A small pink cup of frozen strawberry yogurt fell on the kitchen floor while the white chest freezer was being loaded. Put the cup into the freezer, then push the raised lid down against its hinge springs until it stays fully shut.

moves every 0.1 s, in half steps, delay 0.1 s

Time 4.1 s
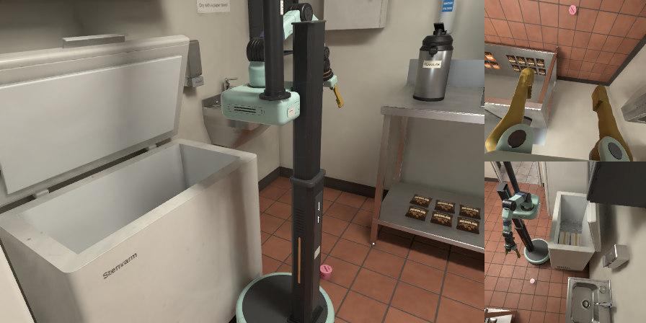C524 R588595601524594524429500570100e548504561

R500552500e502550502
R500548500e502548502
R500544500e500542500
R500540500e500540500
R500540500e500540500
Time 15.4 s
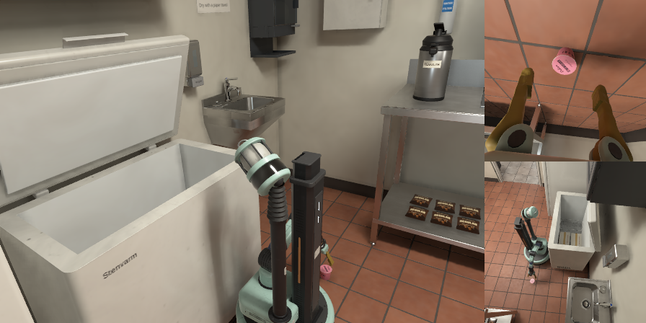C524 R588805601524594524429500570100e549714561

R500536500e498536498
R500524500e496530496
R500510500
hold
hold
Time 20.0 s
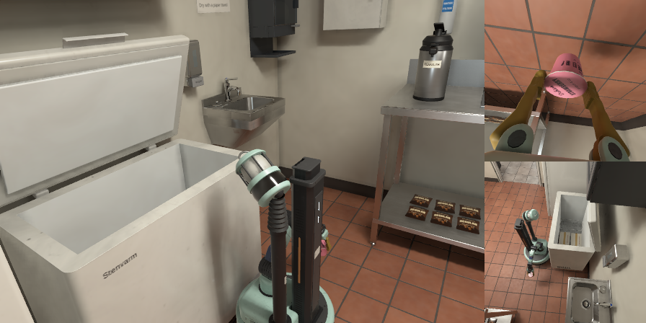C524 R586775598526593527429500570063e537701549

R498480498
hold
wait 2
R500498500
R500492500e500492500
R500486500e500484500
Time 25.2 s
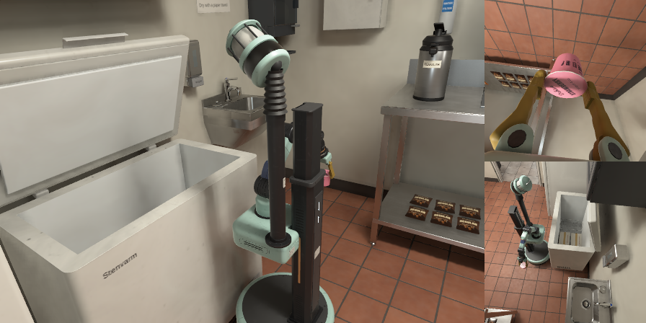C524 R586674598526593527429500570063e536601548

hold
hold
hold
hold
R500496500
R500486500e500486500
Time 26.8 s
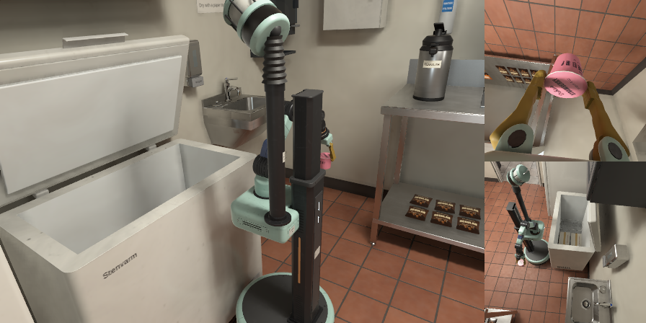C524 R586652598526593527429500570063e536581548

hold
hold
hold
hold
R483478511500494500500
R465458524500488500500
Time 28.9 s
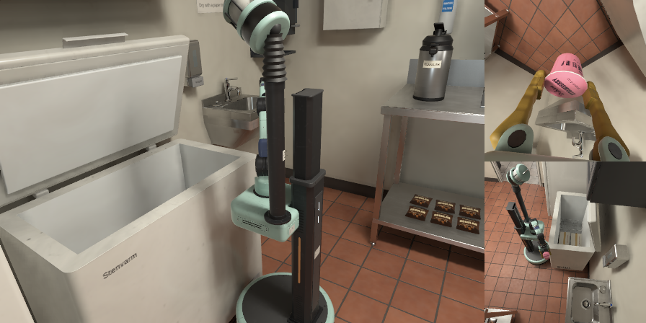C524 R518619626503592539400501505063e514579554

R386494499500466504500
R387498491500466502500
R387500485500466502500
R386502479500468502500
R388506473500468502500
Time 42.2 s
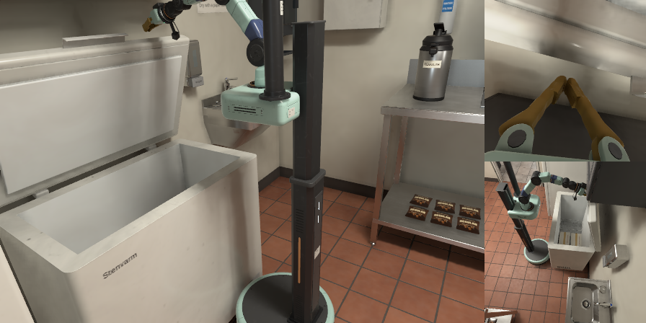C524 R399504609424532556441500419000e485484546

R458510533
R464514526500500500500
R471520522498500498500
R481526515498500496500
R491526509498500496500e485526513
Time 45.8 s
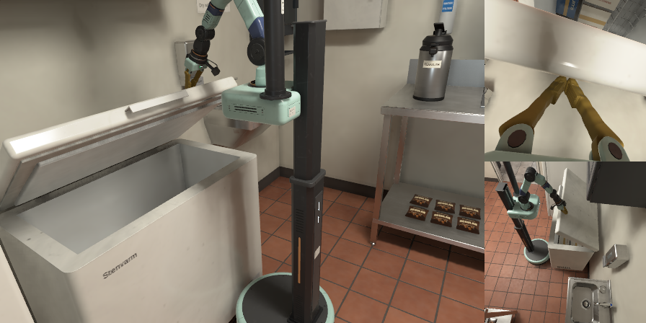C524 R445566576462588528441500419000e494476540

R538588471493500492500
R536588474495500492500
R533588478495500492500
R529590478496500494500
R525590480496500494500
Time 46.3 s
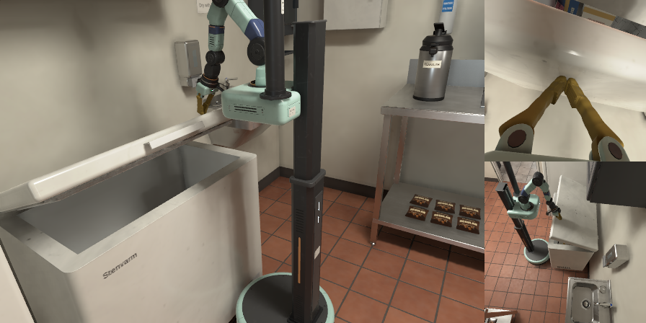C524 R454589569467591525441500419000e483486548

R525590482496500494500
R519586487
R517582489496500496500
R513572491
R510562493498500496500
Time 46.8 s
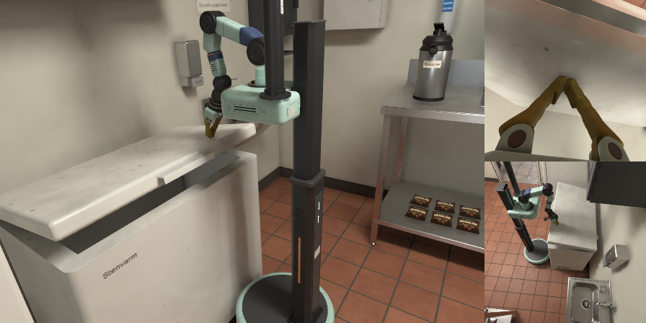C524 R460611565470593522441500419000e472506556

R508552495498500496500
R506544496
R504536498
R502532498498500498500
R502528498
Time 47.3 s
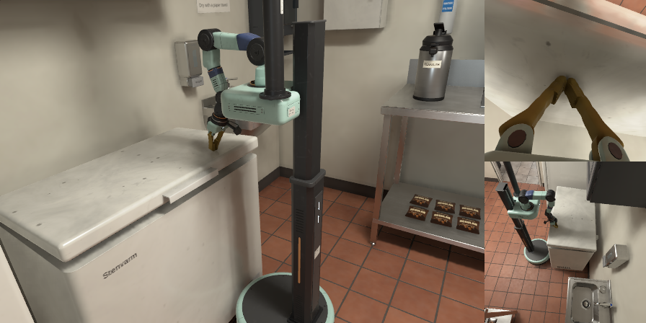C524 R461623564471594521441500419000e470518558

R502524498
R502514500500500498500
R502506500
hold
hold
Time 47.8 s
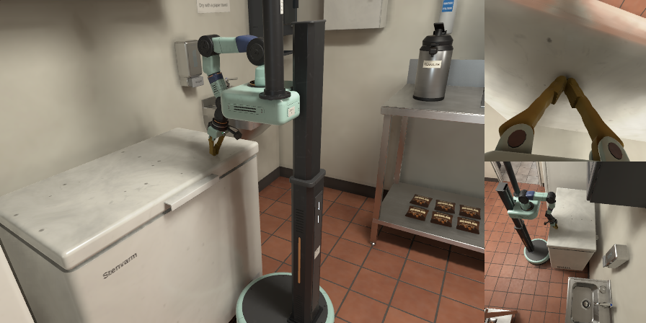C524 R462626564472594520441500419000e470521558

hold
R498478500
R498454502500500500540
R496436504500500500540
R492426507500500502540
R487418509502500502540
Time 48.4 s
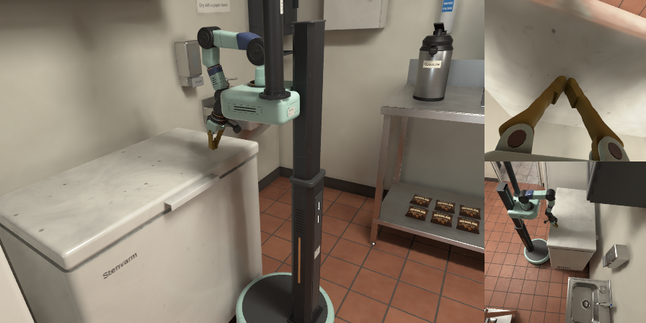C524 R461616564472594520441500419000e472508556

R483416513502500502540
R483420513502500502540
R483430513502500504540
R485444511500500502540
R487458511500500502500
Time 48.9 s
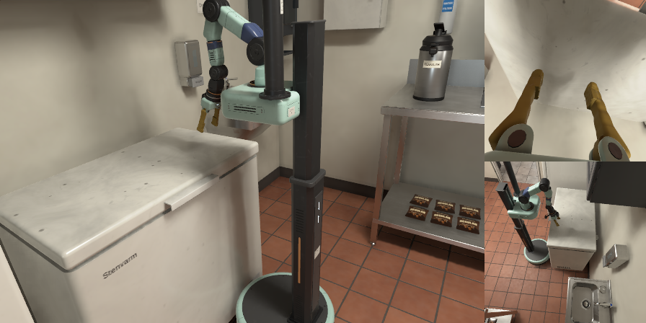C524 R457596567470593522441500419093e480489550

R492476507
hold
R498498500
hold
hold
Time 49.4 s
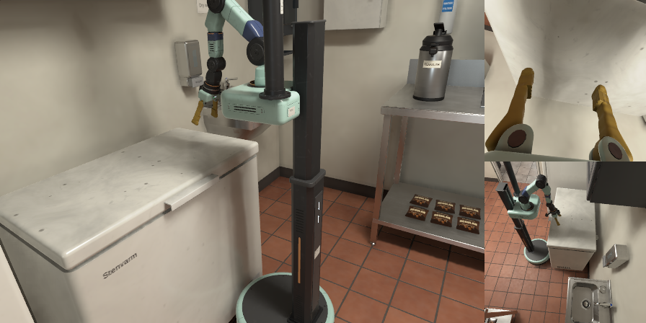C524 R455591568470593522441500419100e482487548

hold
hold
hold
hold
hold
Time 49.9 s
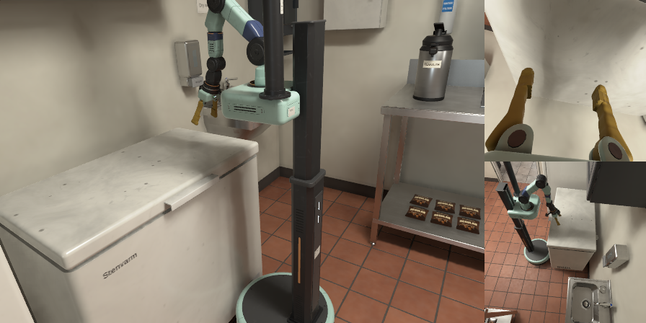C524 R455591568470593522441500419100e482487548

done
